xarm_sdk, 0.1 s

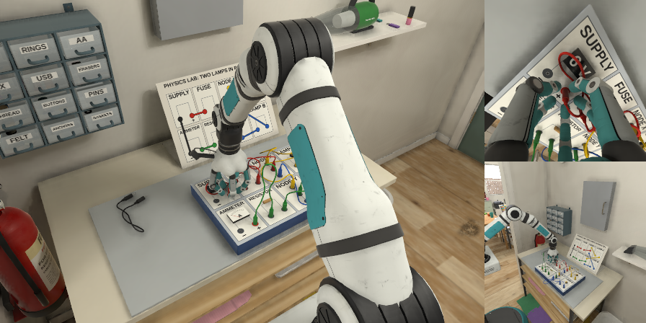R 636 -119 79, 0 0 -100, -4 -100 0, 32, tips 0 -25 147, 23 -7 146, 14 18 146, -14 19 147, -23 -8 146. Base. Camera -35 255 811, 66 -41 -63, -52 -85 1
arm.set_servo_cartesian([636.2, -119.0, 79.4, -179.9, -0.2, -2.2])
arm.set_gripper_position(171)
arm.move_thumb(0.0, -24.7, 147.1)
arm.move_index(22.9, -7.5, 146.3)
arm.move_middle(14.0, 18.2, 146.4)
arm.move_ring(-14.1, 19.5, 146.8)
arm.move_little(-23.1, -7.8, 146.4)
base.move(0.0, 0.0, 0.0)

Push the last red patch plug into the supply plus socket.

arm.set_servo_cartesian([636.3, -119.3, 109.7, -179.9, -0.3, -2.2])
arm.set_gripper_position(173)
arm.move_thumb(0.0, -25.1, 147.1)
arm.move_index(23.0, -7.5, 146.2)
arm.move_middle(14.7, 19.4, 146.8)
arm.move_ring(-13.6, 19.3, 147.3)
arm.move_little(-23.4, -7.7, 146.4)
base.move(0.3, 0.0, 0.0)
